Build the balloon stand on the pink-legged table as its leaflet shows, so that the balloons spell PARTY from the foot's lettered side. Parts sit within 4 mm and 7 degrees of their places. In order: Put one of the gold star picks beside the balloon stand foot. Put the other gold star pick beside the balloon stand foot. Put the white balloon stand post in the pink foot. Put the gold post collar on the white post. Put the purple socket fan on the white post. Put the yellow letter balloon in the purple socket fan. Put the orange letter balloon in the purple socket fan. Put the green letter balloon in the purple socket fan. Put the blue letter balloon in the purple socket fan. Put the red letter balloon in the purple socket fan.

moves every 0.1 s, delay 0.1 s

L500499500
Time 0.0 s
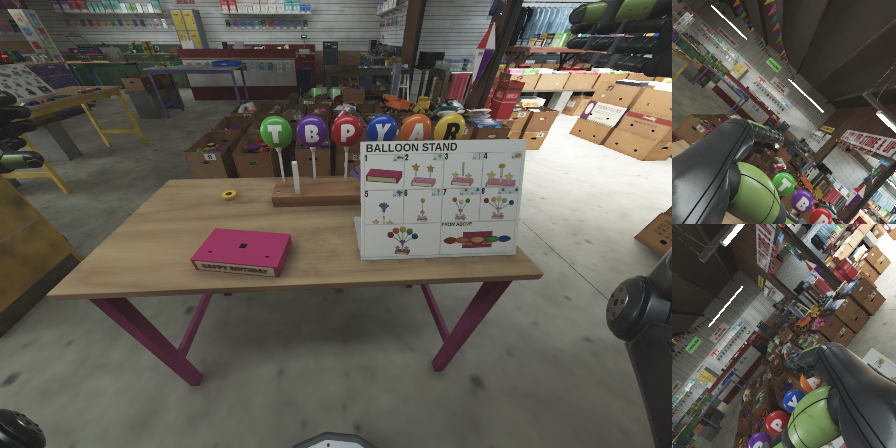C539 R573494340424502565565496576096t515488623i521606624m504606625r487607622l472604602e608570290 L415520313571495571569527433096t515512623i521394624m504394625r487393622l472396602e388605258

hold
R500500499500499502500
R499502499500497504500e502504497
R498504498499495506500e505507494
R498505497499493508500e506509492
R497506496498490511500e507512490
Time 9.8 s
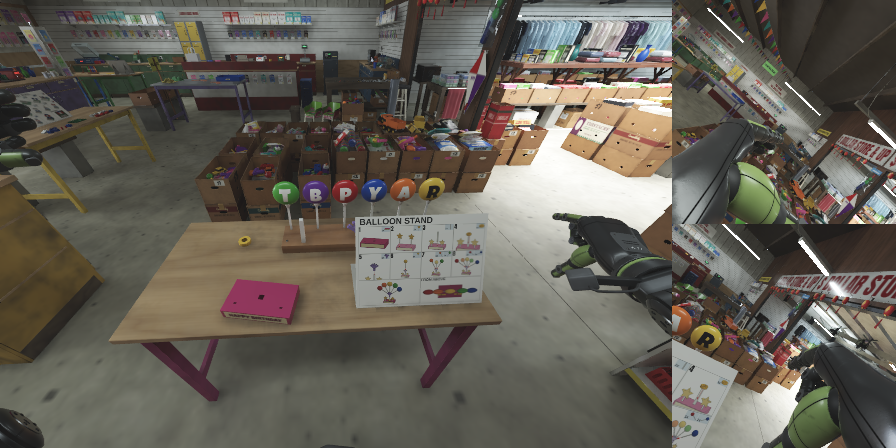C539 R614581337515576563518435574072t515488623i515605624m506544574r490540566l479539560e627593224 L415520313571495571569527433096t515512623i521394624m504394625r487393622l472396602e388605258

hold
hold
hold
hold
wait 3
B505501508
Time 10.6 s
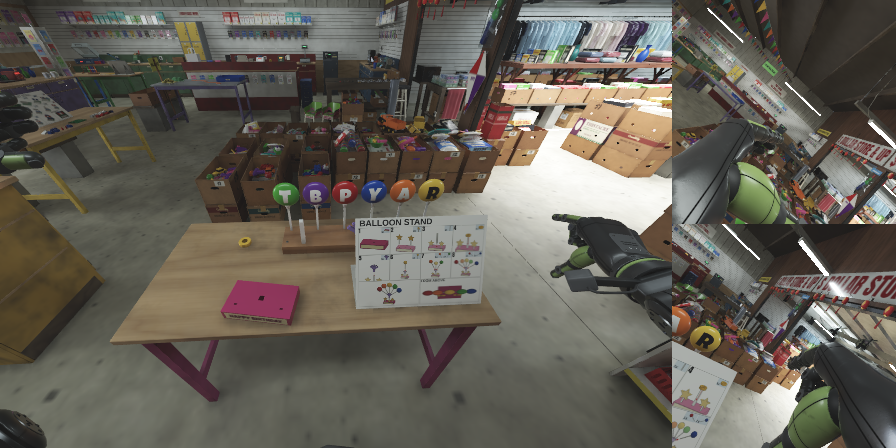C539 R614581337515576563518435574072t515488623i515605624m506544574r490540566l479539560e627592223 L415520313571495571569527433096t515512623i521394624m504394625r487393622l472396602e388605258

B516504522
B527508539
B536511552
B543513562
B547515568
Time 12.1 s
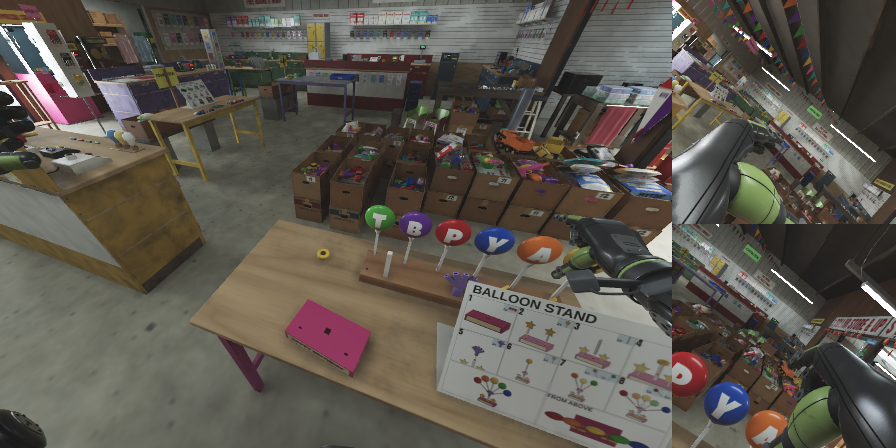C538 R614581337515576563518436574072t515488623i515605624m506544574r490540566l479539560e627592224 L415520312571495571569527433096t515512623i521394624m504394625r487393622l472396602e388605258

hold
hold
hold
hold
hold
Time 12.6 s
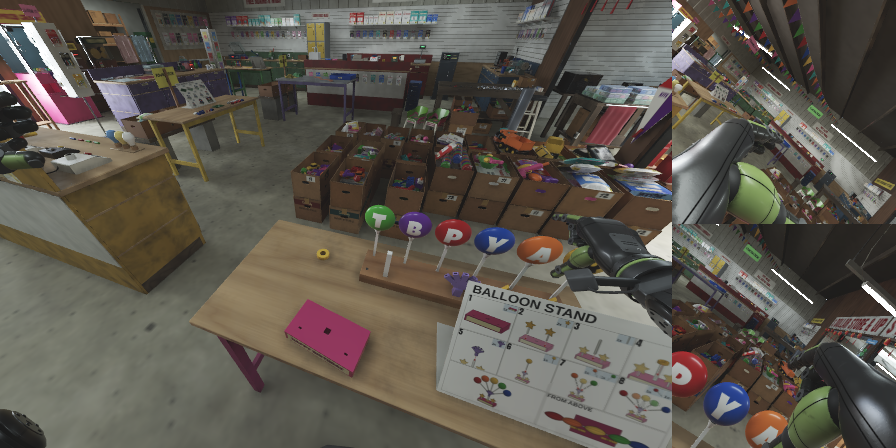C539 R614581337515577562518436574072t515488623i515605624m506544574r490540566l479539560e627592223 L415520313571495571569527433096t515512623i521394624m504394625r487393622l472396602e388605258

hold
R502507502498500501500t500504501i500492501
R505515505495500501500t500512502i500483502
R507522508492501502500t500511501i500484501
R509527510489501503500t500513500i500486500
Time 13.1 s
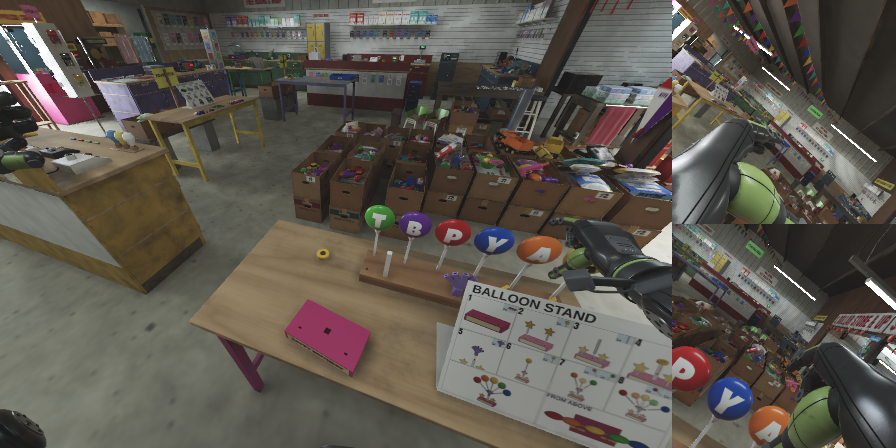C539 R615584338514579560519438577063t515492624i515597625m506544574r490540566l479539560e628592224 L415520313571495571569527433096t515512623i521394624m504394625r487393622l472396602e388605258

R509530511486501505500t500510500i500488500
R509529512485501505500t500512500i500487500
R510526512484502505500t500513500i500488500
R510525512484502504500t500511500i500495500
R510525513484502504500t500510500i500495500
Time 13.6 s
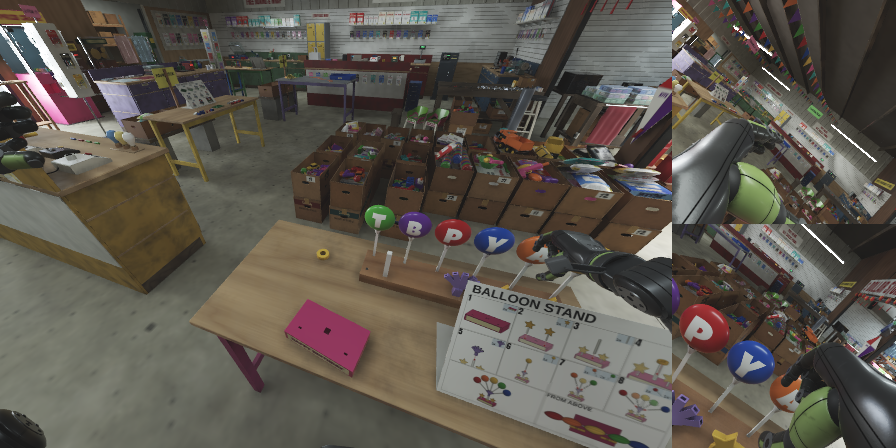C539 R619601344509592537525462589034t515511625i515576625m506543574r490540566l479539560e632582232 L415520313571495571569527433096t515512623i521394624m504394625r487393622l472396602e388605258

R509525514484501505500t500509500i500496500
R509525514484501505500t500506499i501489498m500500499r500501499l500500499
R508526514485501504500t500503500i500498500m500501500r500501500
R508528514485502504500t501510498i501490498m500500499r500500499
R508529514485502504500t501522494i502481494m500500497r500500497l500500498
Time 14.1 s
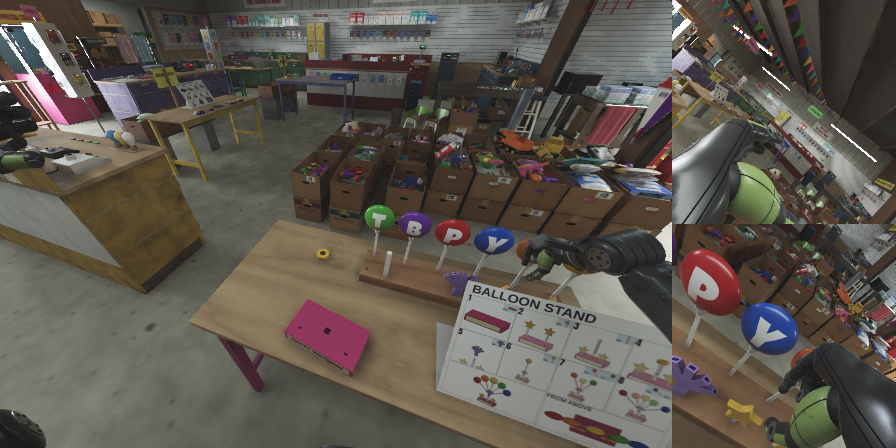C539 R625617351500600504529496596018t515523624i516567625m506544574r490541566l479539559e625589253 L415520313571495571569527433096t515512623i521394624m504394625r487393622l472396602e388605258

R506530511486501504500t499499500i499503500m500500501r499500500l500500501
R503529508489501503500r500500501l500500501
R502523504493501502500i498515504m500500502r500500502
R501515501496500501500t500494501
R501506499
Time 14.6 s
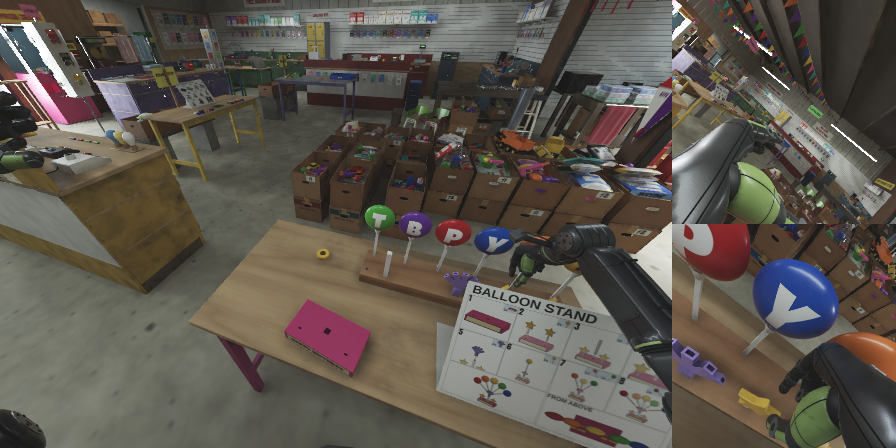C539 R627632355494598483530518594016t514525624i515569625m506544574r490540566l479539560e619591265 L415520312571495571569527433096t515512623i521394624m504394625r487393622l472396602e388605257

R500501499
hold
hold
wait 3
R500498498
hold
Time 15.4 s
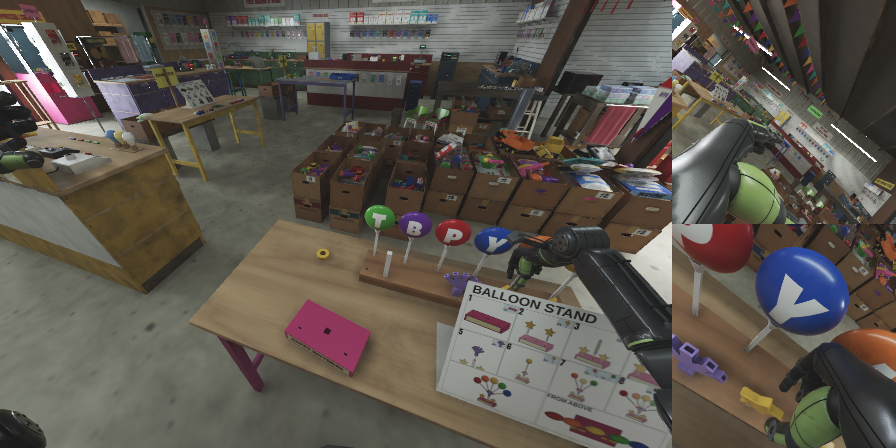C539 R627633355494598482530519593019t515523624i515570625m506544574r490540566l479539560e618592265 L415520312571495571569527433096t515512623i521394624m504394625r487393622l472396602e388605258

hold
hold
Re503495501
Re507488499
R500498499e509484499
Re509483499
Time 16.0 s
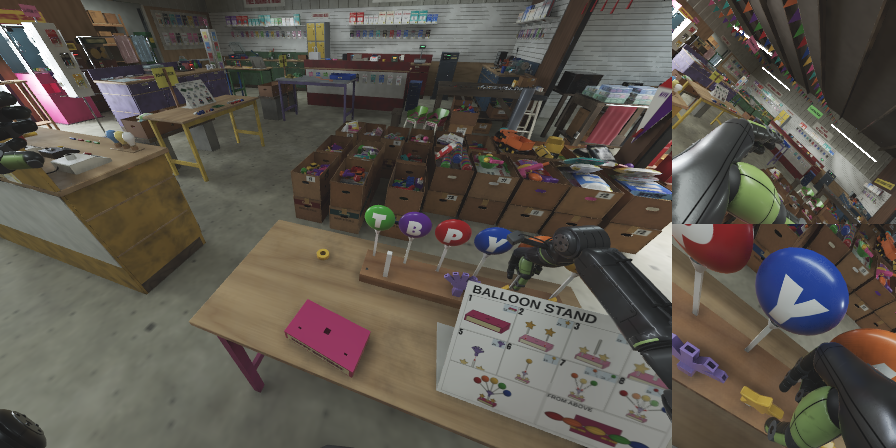C539 R627633355494598482530519593019t515523624i515570625m506544574r490540566l479539560e620589265 L415520312571495571569527433096t515512623i521394624m504394625r487393622l472396602e388605258

Re508484499
Re507484500
Re507482500
R500499499e506482501
Re505483501
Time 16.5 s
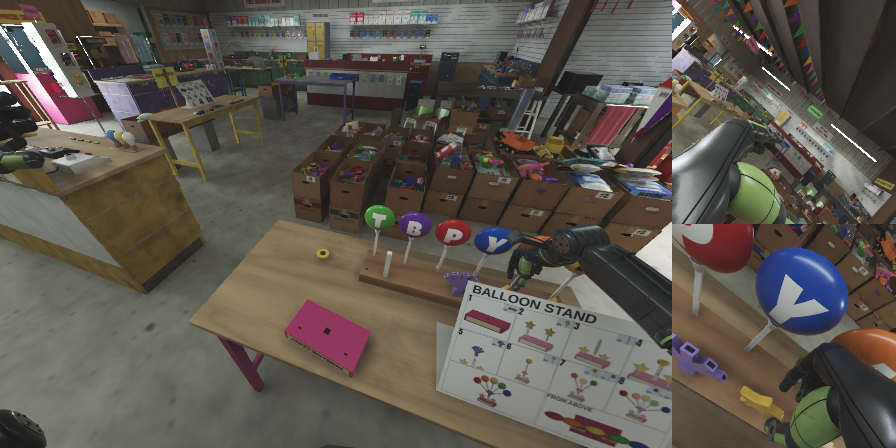C539 R627633355494598482530519593019t515523624i515570625m506544574r490540566l479539560e624580264 L415520312571495571569527433096t515512623i521394624m504394625r487393622l472396602e388605258

Re504485502
Re503487502
hold
hold
R500499499
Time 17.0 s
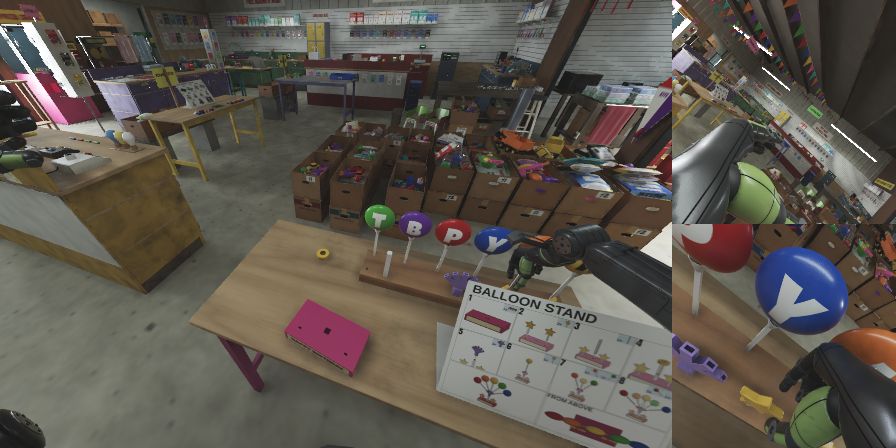C539 R627633355494598482530519593019t515523624i515570625m506544574r490540566l479539560e626573265 L415520312571495571569527433096t515512623i521394624m504394625r487393622l472396602e388605258

hold
hold
R500504499500500502500
R501512499500500503500
R501522499500500504500
R501528499500500504500
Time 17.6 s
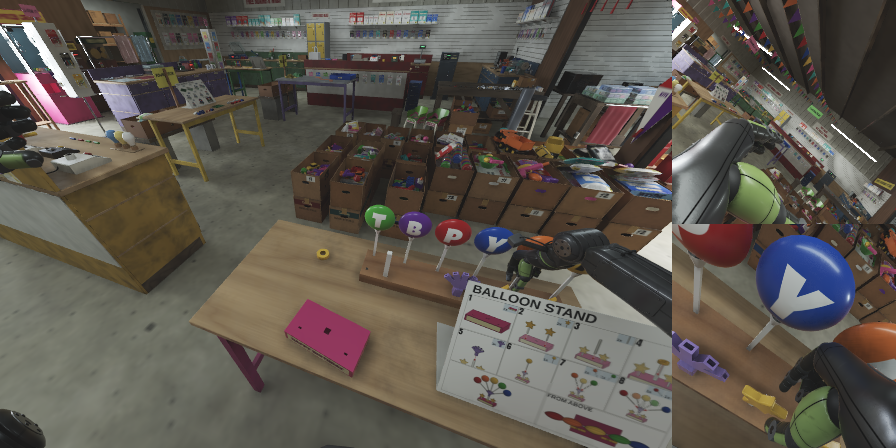C539 R627637355491598482530520593019t515523624i515570625m506544574r490540566l479539560e626574265 L415520312571495571569527433096t515512623i521394624m504394625r487393622l472396602e388605258

R500525499500500503500
R499517499t500505500i500495500
R499510498
R499505499t500505500i500495500
R499502499t500504500i500495500
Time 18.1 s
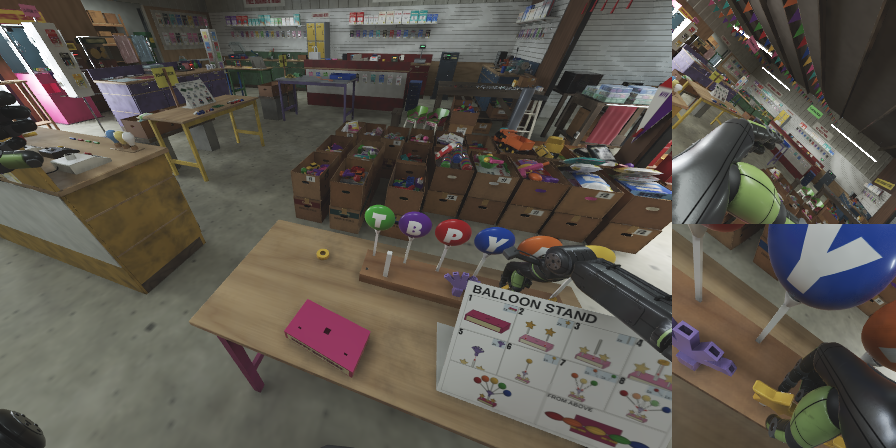C539 R627648355487597482529521593013t515527624i515566625m506543574r490540566l479539560e624579266 L415520312571495571569527433096t515512623i521394624m504394625r487393622l472396602e388605258

R500500499t500504500i500495500
Rt500504500i500495500
Rt500504500i501494500
Rt500504500i501494500
Rt500499500i500497500
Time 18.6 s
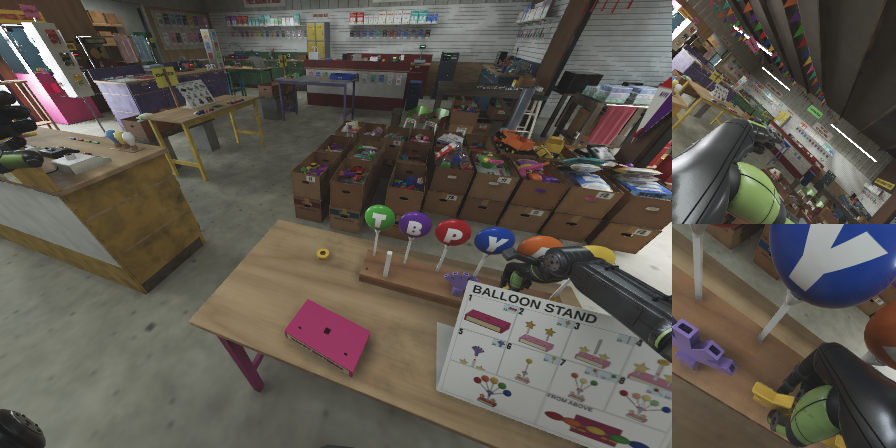C539 R627648355487597482529521593005t515532624i516560626m506543574r490540566l479539560e624579267 L415520312571495571569527433096t515512623i521394624m504394625r487393622l472396602e388605258

Rt501504499i501495498l500500499
Rt501509497i501492496m500500497r500500497l501500498
R500498499t501513496i502490496l501500497
R500492499m500500497
R500484499i502490497m500500497r500500497l501500497
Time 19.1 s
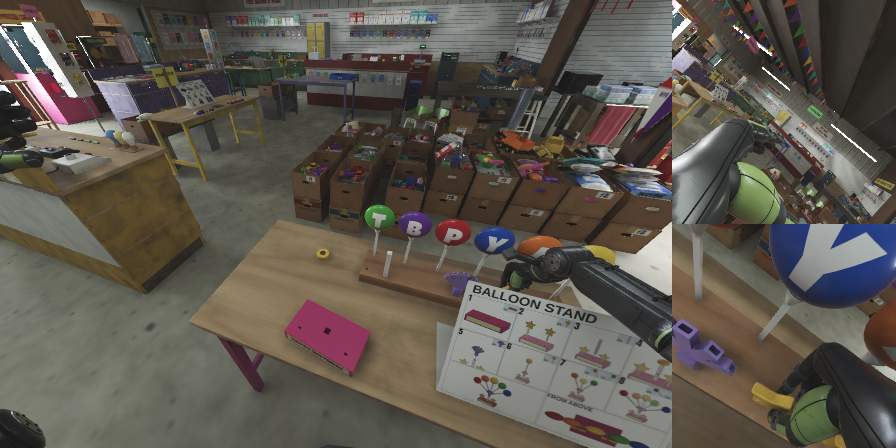C539 R627648355487597482529521593003t515533624i516558625m506544571r490540563l479539557e624579267 L415520312571495571569527433096t515512623i521394624m504394625r487393622l472396602e388605258

R501474499m500500497
R499467499m500500497r500500497l501500498e506485497
R482470499i501489496m500500497r500500497l500500498
R463476499500501499500
R453482499m500500497r500501497l500501498
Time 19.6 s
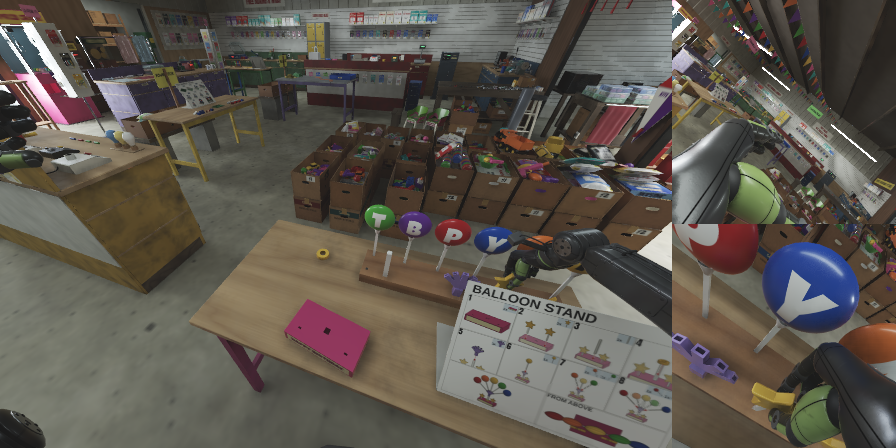C539 R622634355487598482529521593002t515534624i516558625m506544567r491540560l479539554e626573265 L415520312571495571569527433096t515512623i521394624m504394625r487393622l472396602e388605258

R450485499500501500500
R448488498499502500500t502510497m500500497
R449489497m500501498r499501499l500501499
R449491497500501500500e492500514
R449492496500502499500
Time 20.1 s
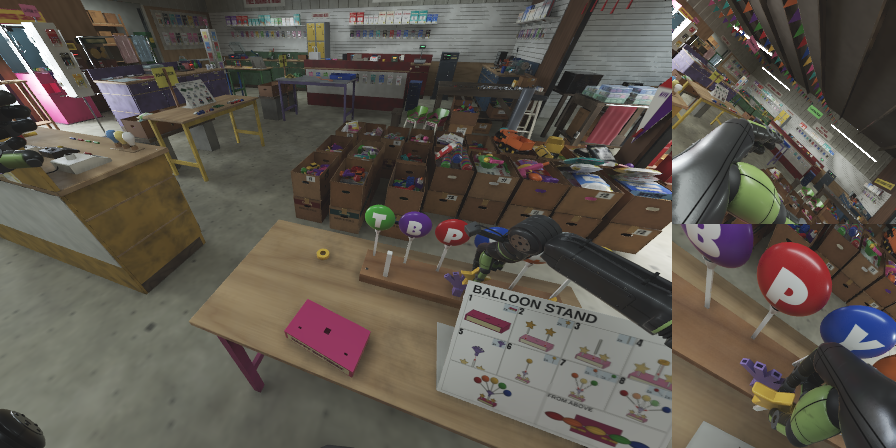C539 R595627354488598482532521592003t515533624i516558625m507544564r490541557l479540552e625573268 L415520313571495571569527433096t515512623i521394624m504394625r487393622l472396602e388605258

R449492496m500500499r500501499l500501499
R449493496500501500500
R449494496500501500500
R448495495500501500500
R449496494500502499500e477503525
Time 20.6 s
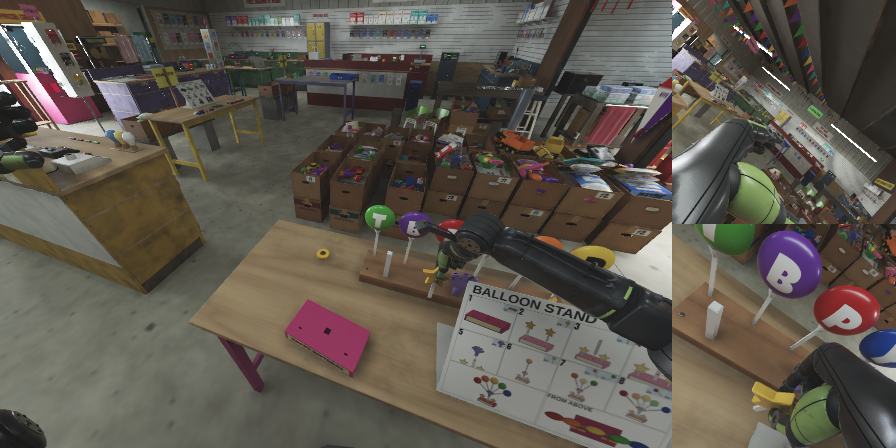C539 R567625352488598483535520591003t515533624i516558625m507545563r490542556l478542551e617576278 L415520312571495571569527433096t515512623i521394624m504394625r487393622l472396602e388605258

R450497494e474502526
R449497493499501500500e471503526
R449498493499502500500
R449499493500502499500
R450501492
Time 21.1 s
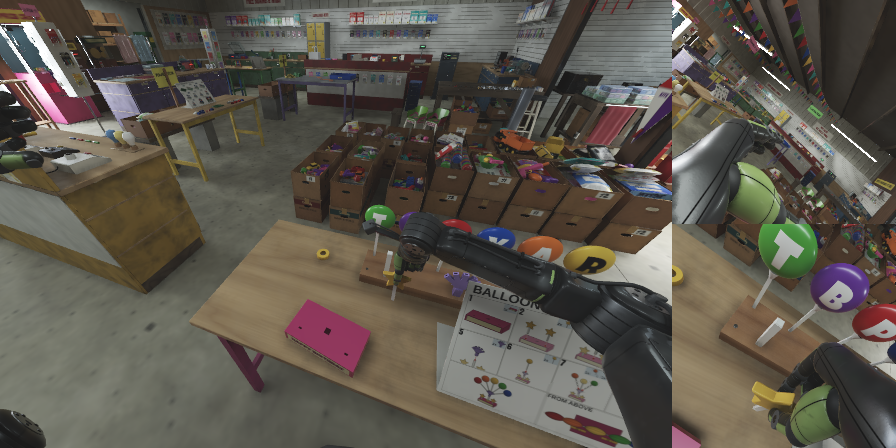C539 R539623348489598482539520590003t515533624i516558625m507545563r490542556l478542551e602578292 L415520312571495571569527433096t515512623i521394624m504394625r487393622l472396602e388605257

R450501492500501500500
R450502491500502500500
R451503490500502499500e457503516
R451504490500502499500e456502513
R451505490e455503510
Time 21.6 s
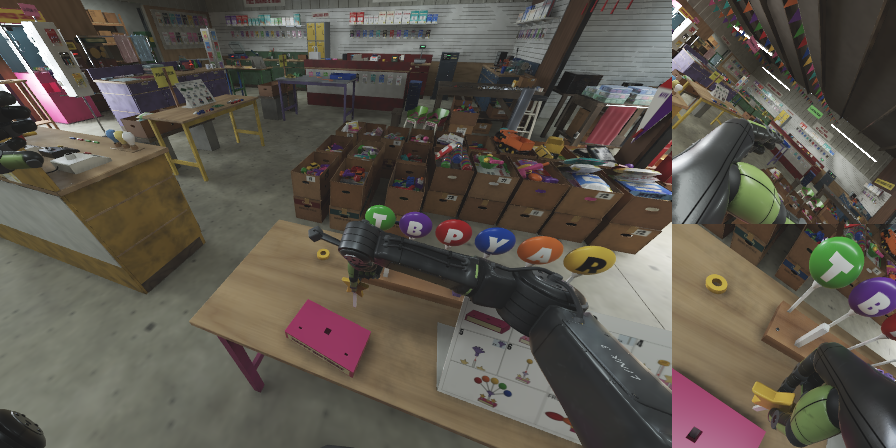C539 R511625344490598483542520589003t515534624i516558625m507545563r490542556l478542551e580581302 L415520312571495571569527433096t515512623i521394624m504394625r487393622l472396602e389605257

R451507489501502500500
R452508488501502500500
R452509487500502500500e453498503
R458509488500502499500e458489503
R467508491e465486502
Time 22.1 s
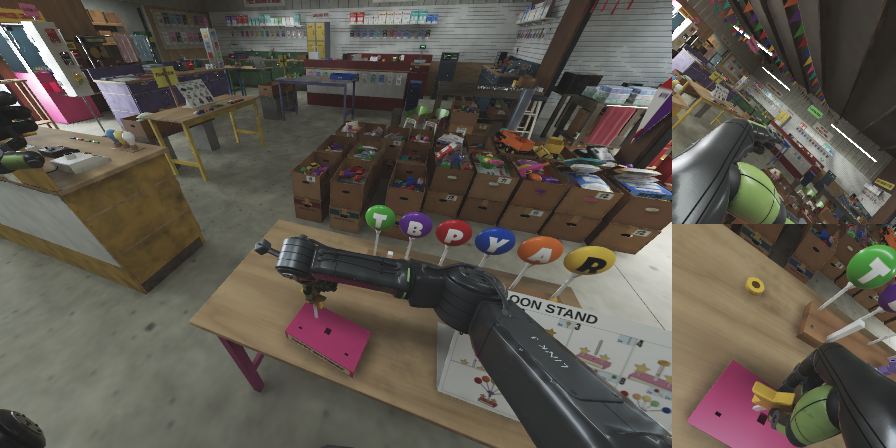C539 R485630338491598483545519587003t515534624i516558625m507545563r490542556l478542551e555583305 L416520312571495571569527433096t515512623i521394624m504394625r487393622l472396602e389605257

R477508493500501500500e474491500
R487507495
R495503497
R499500498
hold
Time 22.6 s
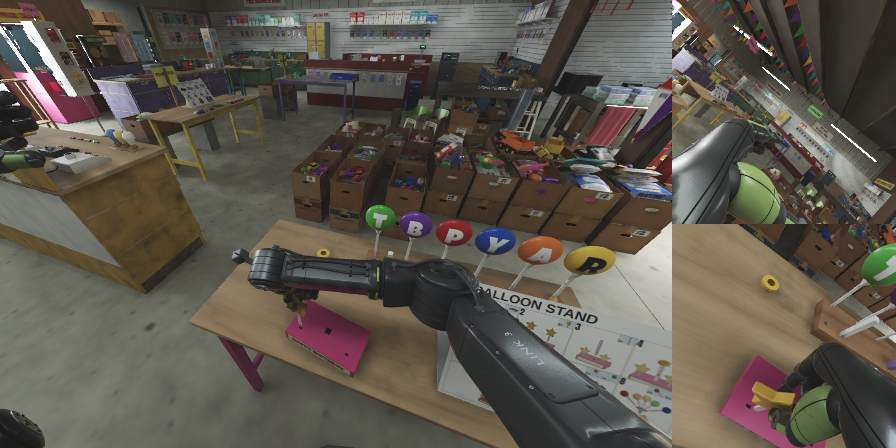C539 R475634335491598483546519586003t515534624i516558625m507545563r490542556l478542551e544579305 L416520312571495571569527433096t515512623i521394624m504394625r487393622l472396602e389604258

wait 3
R502499499
hold
R502499499
hold
hold
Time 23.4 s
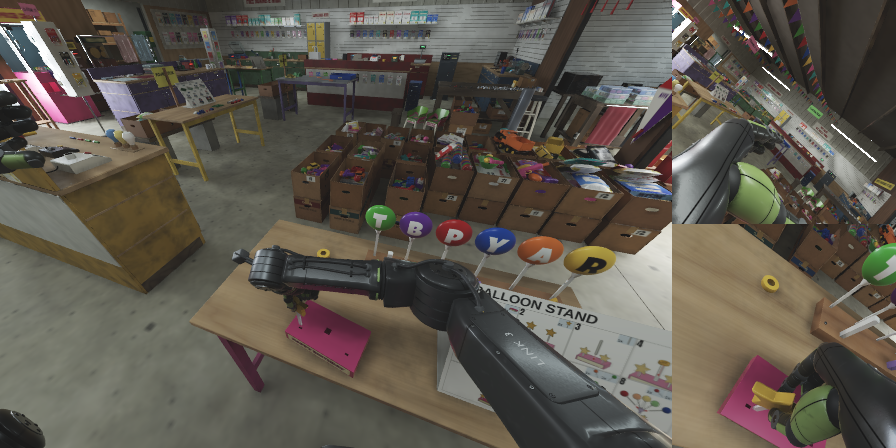C539 R476634335491598483546519586003t515534624i516558625m507545563r490542556l478542551e544579305 L416520312571495571569527433096t515512623i521394624m504394625r487393622l472396602e389605258

R501501497502501501500
R500504496504502501500
R500506496505502501500
R499506496505502502500
R500504497504502502500
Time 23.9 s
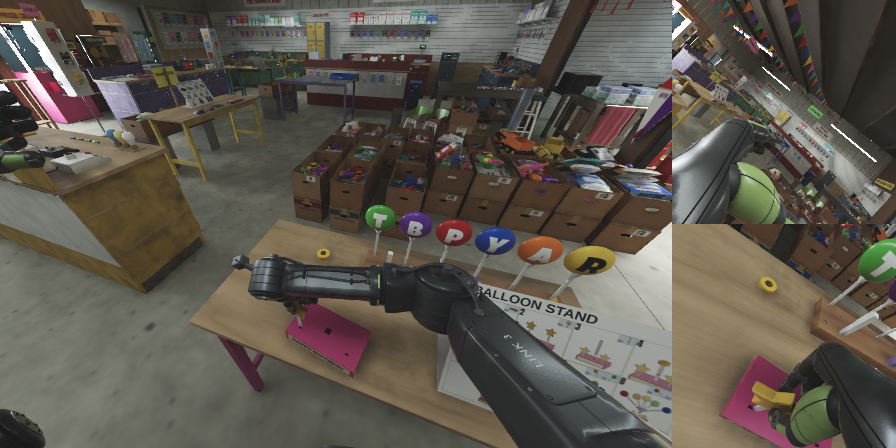C539 R475637334488599490549515586003t515534624i516558625m507545563r490542556l478542551e545582304 L416520312571495571569527433096t515512623i521394624m504394625r487393622l472396602e389605258

R501502497503502501500
hold
hold
R500499499
hold
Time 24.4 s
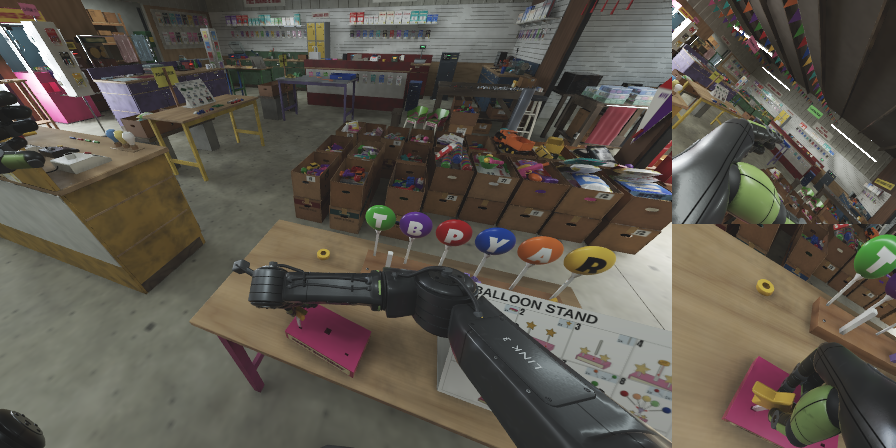C539 R475638334487599492550513586003t515534624i516558625m507545563r490542556l478542551e545582304 L416520312571495571569527433096t515512623i521394624m504394625r487393622l472396602e389605258

hold
R501501500
R501502500
R502503499
R502504499
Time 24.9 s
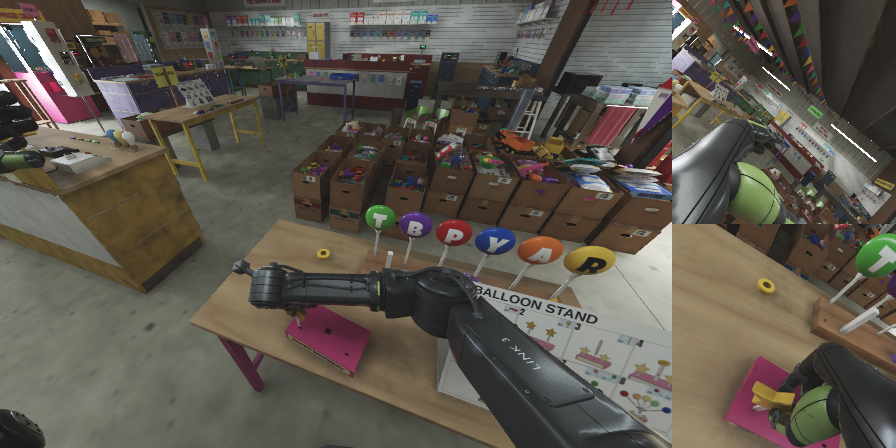C539 R475639334488599492550513586003t515534624i516558625m507545563r490542556l478542551e544583304 L416520312571495571569527433096t515512623i521394624m504394625r487393622l472396602e389605258

R503504500
R502503500
R501503499
hold
R500501498
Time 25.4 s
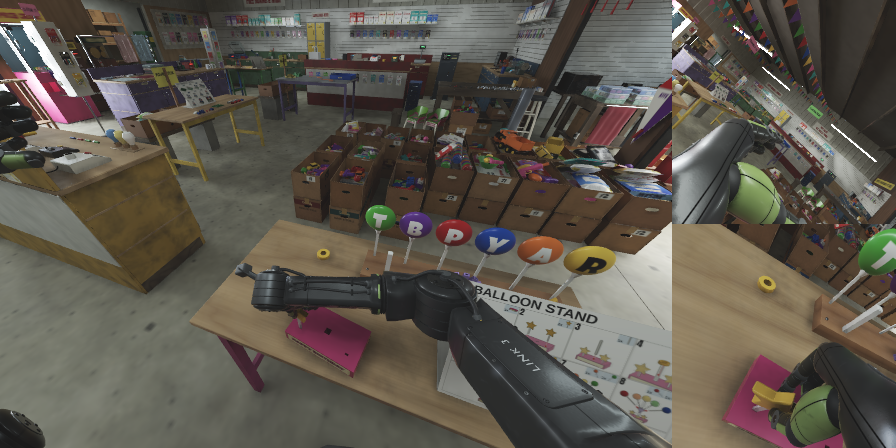C539 R476641334488599492550513586003t515534624i516558625m507545563r490542556l478542551e545584303 L416520312571495571569527433096t515512623i521394624m504394625r487393622l472396602e389605258

R500502499
R501504499500499500500
R501505499
R501505499
R501504499
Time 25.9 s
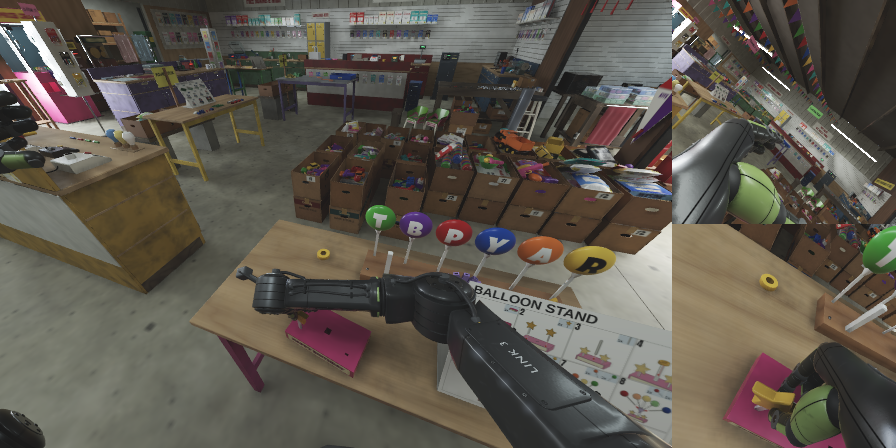C539 R475644334488599492549513586003t515534624i516558625m507545563r490542556l478542551e545586303 L416520312571495571569527433096t515512623i521394624m504394625r487393622l472396602e389605258

R501504499
R501504499
R500504499
R500504499e497508496
R501505499e499511495
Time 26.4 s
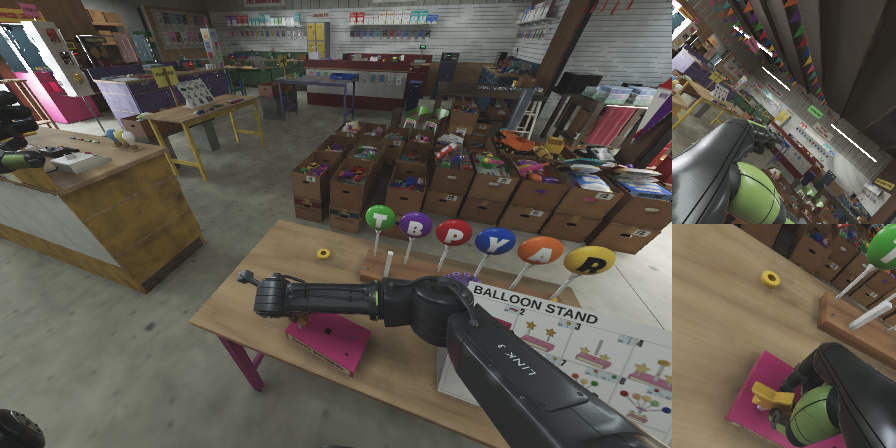C539 R475647334488599492549513586003t515534624i516558625m507545563r490542556l478542551e544587302 L416520312571495571569527433096t515512623i521394624m504394625r487393622l472396602e389605258

R502505499
R501504499
R501502499
R501499499
hold
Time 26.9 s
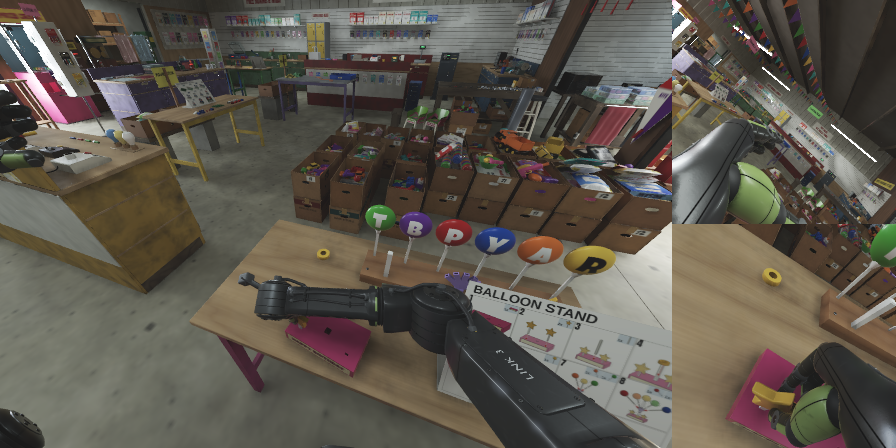C539 R475648334488599492549513586003t515533624i516558625m507545563r490542556l478542551e544590301 L416520312571495571569527433096t515512623i521394624m504394625r487393622l472396602e389604258

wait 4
Rt501507498i501493498
Rt500502499i500498499
Rt500499500i500501500
Rt500497500i500503500
Rt500495500i499505500
Rt500496500
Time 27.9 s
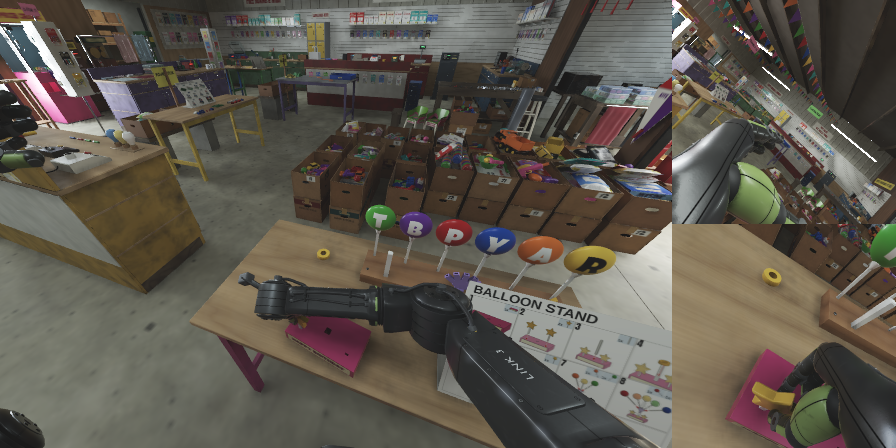C539 R475648334488599492549513586006t515531624i516560625m507545563r490542556l478542551e544590301 L416520312571495571569527433096t515512623i521394624m504394625r487393622l472396602e389604258

Rt500498500i499504500m500500502r500499502l500499501
Ri500503500m500497504r500497503l501497503
R501497499m500499507r500499506l500498505
R501491499t500499501m500500504r500499504l500499503
R502483499t500495501i500505500m500500503r500500503l500500502
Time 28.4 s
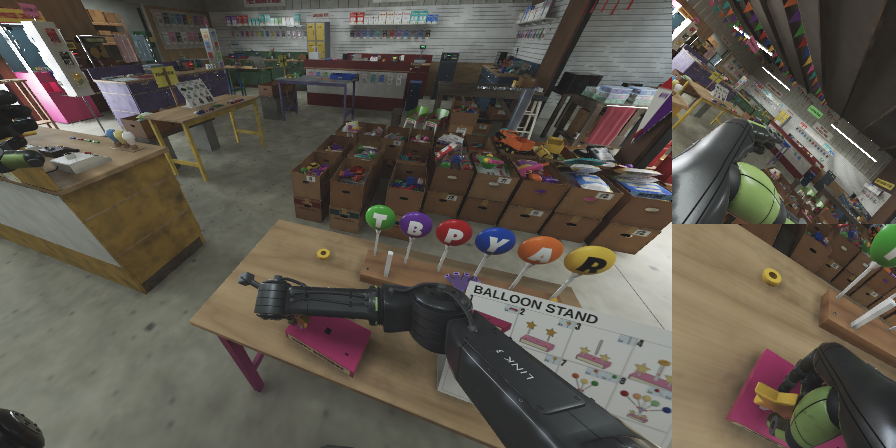C539 R475648334488599492549513586011t515528624i515566625m507543568r490540561l479539555e544590301 L416520312571495571569527433096t515512623i521394624m504394625r487393622l472396602e389604258

R503473498m500500502r500500502l500501503
R506466499500499500500r500500502
R518463505m500500502r500500502e517480510
R532467511499498500500m500500502r500500502l500500502e530471513
R543474514498497500500m500500502r500500502e539474510
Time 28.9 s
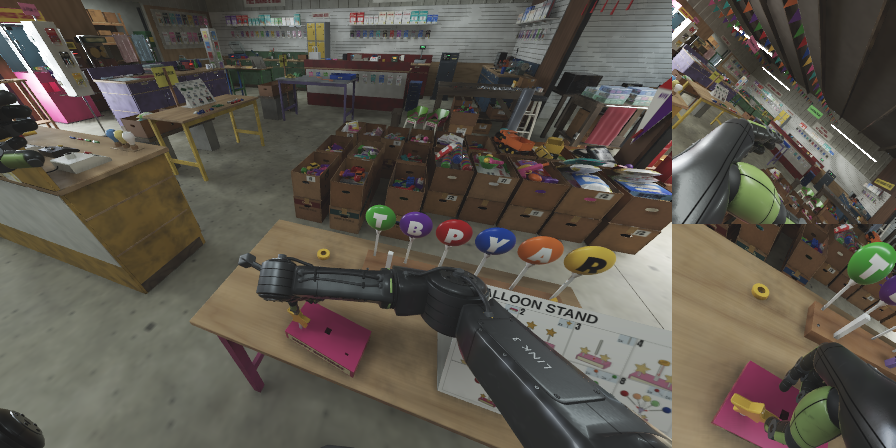C539 R481632336488599492548513587018t515523625i515570625m507543571r490540564l478540558e549583304 L416520312571495571569527433096t515512623i521394624m504394625r487393622l472396602e389604258

R548481514498497499500m500500502e543483504
R550485513499498499500m499500502l501499501e544489499
R550487512499498500500e544491495
R551489510499497500500m500501502e545490492
R552491509499497499500m500501501
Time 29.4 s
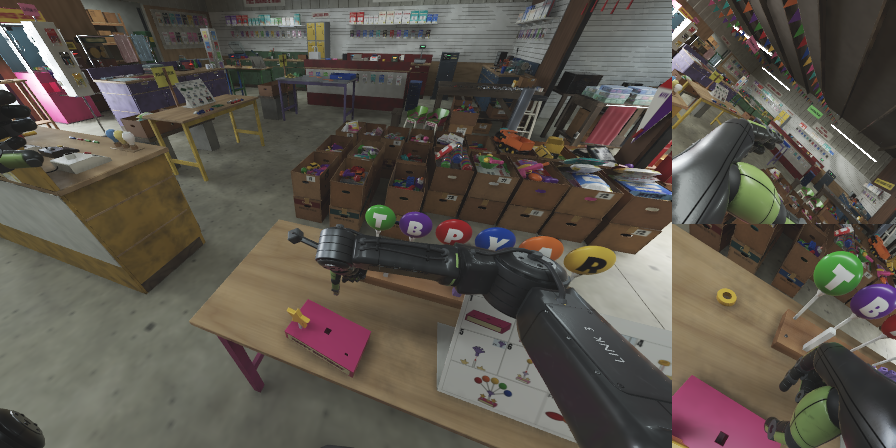C539 R507623343489599489544515589018t515523625i515571625m506543573r490540566l479539560e573574306 L416520312571495571569527433096t515512623i521394624m504394625r487393622l472396602e389605258

R553493508499497499500
R553494507499498500500
R553496506499498500500
R553497505499498499500
R553498504499497499500
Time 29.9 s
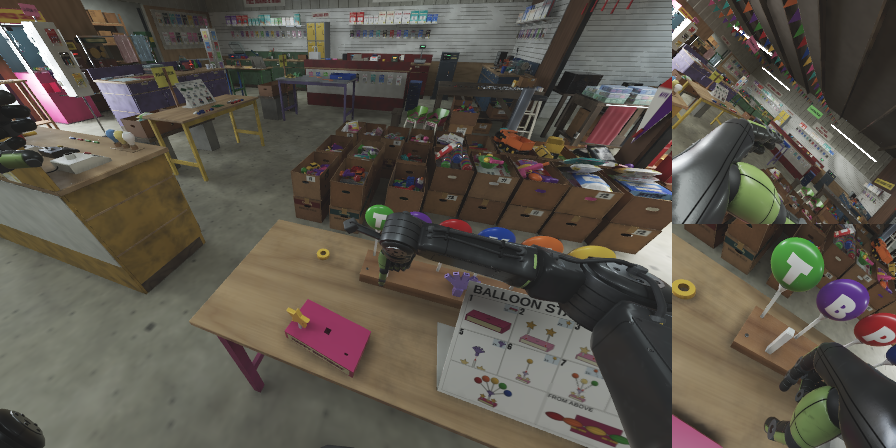C539 R535620348490599487540516590019t515523625i515571625m506544574r490540566l479539560e597570297 L415520312571495571569527433096t515512623i521394624m504394625r487393622l472396602e388604258

R553499504499498500500
R554500503499498500500
R554500502499498500500
R554501502499498500500
R554502501499498499500
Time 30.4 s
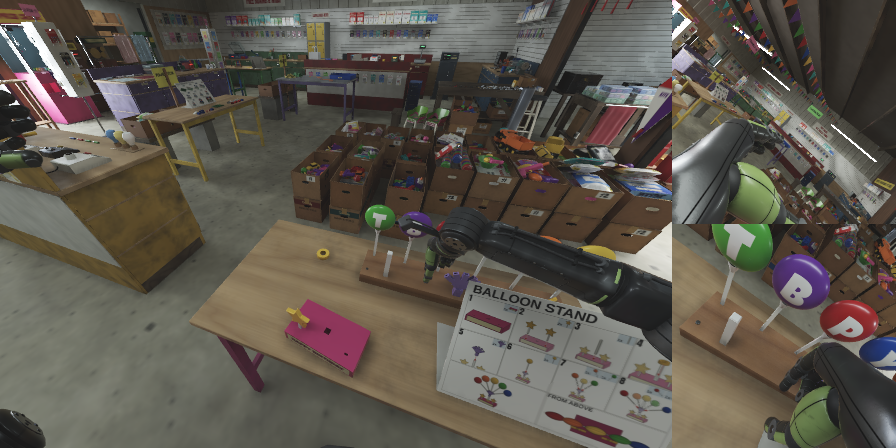C539 R564620351491598485536517592019t515523625i515571625m506544574r490540566l479539560e614569284 L415520312571495571569527433096t515512623i521394624m504394625r487393622l472396602e388605258

R553503500
R554503500500499500500e518493475
R553504499500498500500
R553504499500498500500
R553506498499498500500
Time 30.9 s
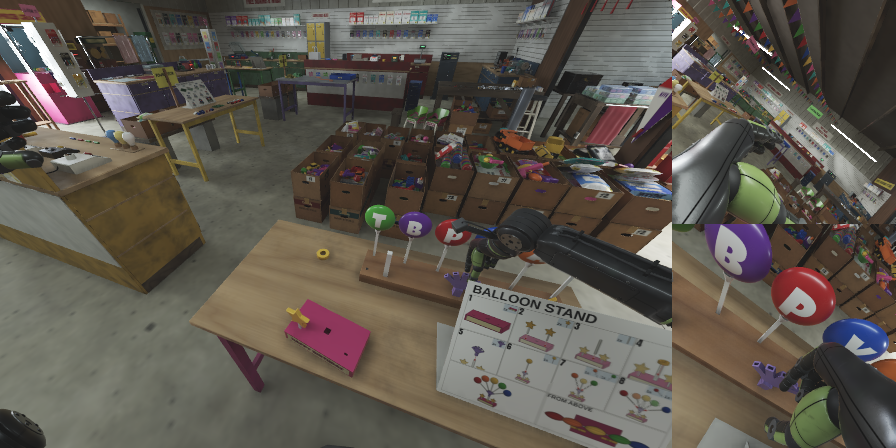C539 R593622352493598483533518593019t515523625i515571625m506544574r490540566l479539560e625566270 L415520312571495571569527433096t515512623i521394624m504394625r487393622l472396602e388605258

R553505497
R552506496500499499500
R552508496500499499500
R552508496500499500500
R552509495
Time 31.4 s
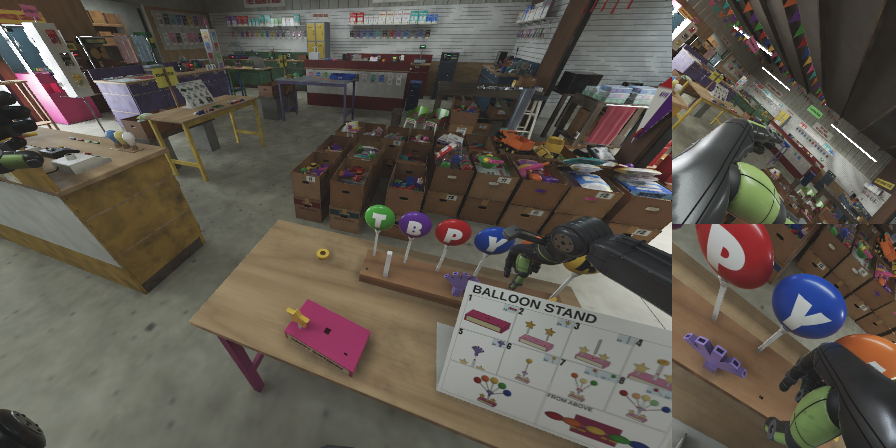C539 R622627351493598482530519593019t515523625i515571625m506544574r490540566l479539560e629566262 L415520313571495571569527433096t515512623i521394624m504394625r487393622l472396602e388605258

R551509495
R549510494e500501503
R543510494
R536509495
R524508496
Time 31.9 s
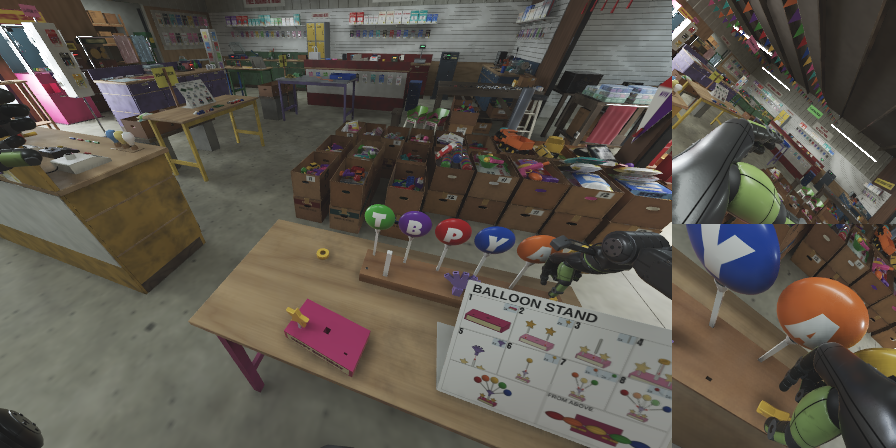C539 R648632349493598482530519593019t515523625i515571625m506544574r490540566l479539560e629567261 L415519313571495571569527433096t515512623i521394624m504394625r487393622l472396602e387604258

R515506497500500499500
R506503498
hold
hold
hold
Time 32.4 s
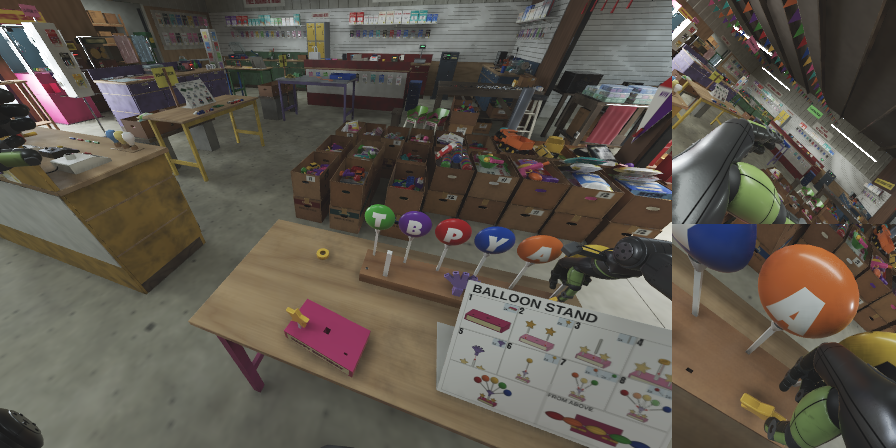C539 R654635348494598482530519593019t515523625i515571625m506544574r490540566l479539560e628569263 L415519312571495571569527433096t515512623i521394624m504394625r487393622l472396602e388604258

hold
hold
R498498500
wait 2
R499499499
R500503497501500500500
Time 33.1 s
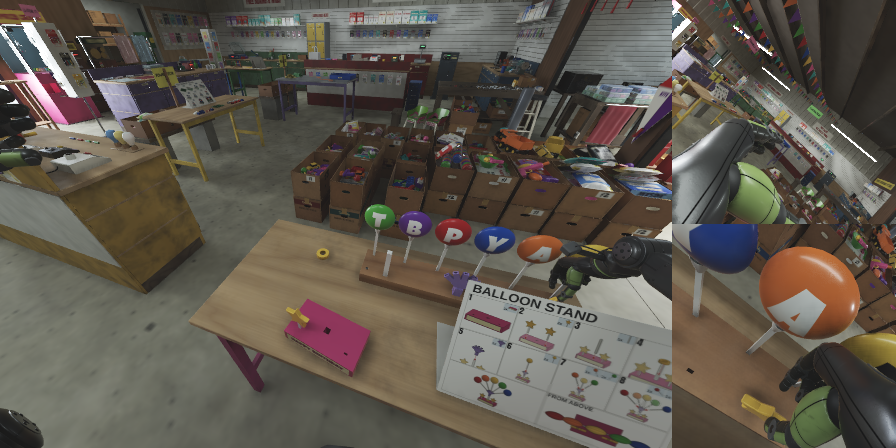C539 R653635348494598482530519593019t515523625i515571625m506544574r490540566l479539560e628569263 L415519313571495571569527433096t515512623i521394624m504394625r487393622l472396602e388604258

R500510495502501499500
R500519494
R499524495501501499500
R499522497
R499515499t500506500i500496500
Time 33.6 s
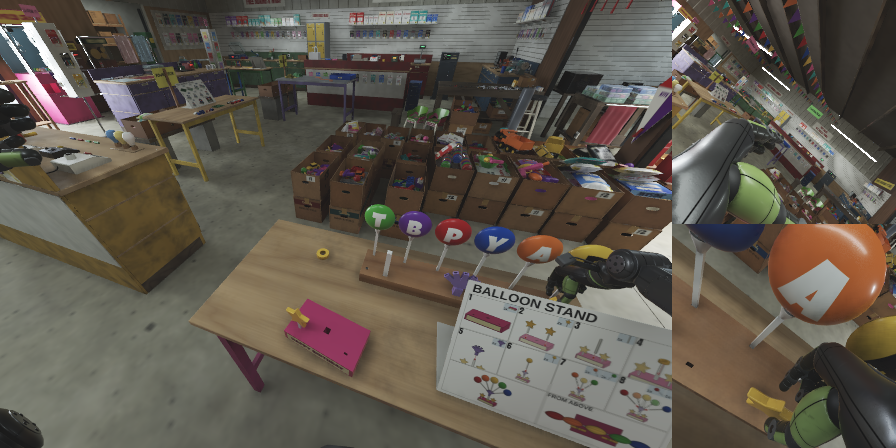C539 R654642346495599484532517593019t515523625i515571625m506544574r490540566l479539560e628572261 L415519313571495571569527433096t515512623i521394624m504394625r487393622l472396602e388604258

R500509500501500500500
R500504499t500506500i500496500
R499501499t500505500i500495500
Rt500505500
Rt500505500i500495500
